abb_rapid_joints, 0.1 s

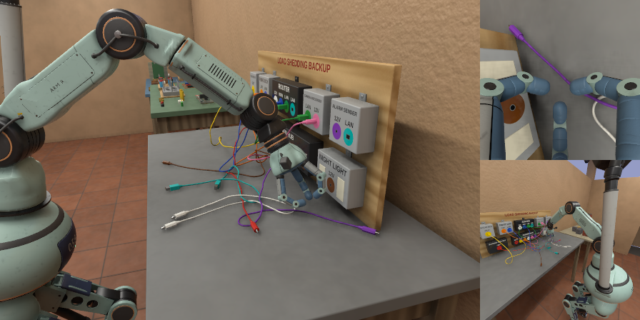R joints 11 38 80 138 -29 73, 647 -216 40, 38 -43 -82, -54 62 -58, 27, tips 0 -22 133, 19 11 133, -19 11 133. Torso joints 171. Base. Camera 319 -869 424, 22 91 -35, 97 -25 -4
MoveAbsJ [10.6,38.3,79.8,137.8,-29.3,72.5], vmax, fine, tool0;
g_MoveTo 27.0;
Set_thumb [0.0,-21.8,132.5];
Set_index [18.5,10.7,132.6];
Set_middle [-18.5,10.6,132.9];
Set_torso [171.2];
Set_base [0.0,0.0,0.0];

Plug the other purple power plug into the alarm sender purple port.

MoveAbsJ [11.3,41.3,77.0,138.3,-28.5,71.1], vmax, fine, tool0;
Set_thumb [0.0,-21.8,133.2];
Set_index [18.6,10.9,133.0];
Set_middle [-18.4,10.6,132.9];
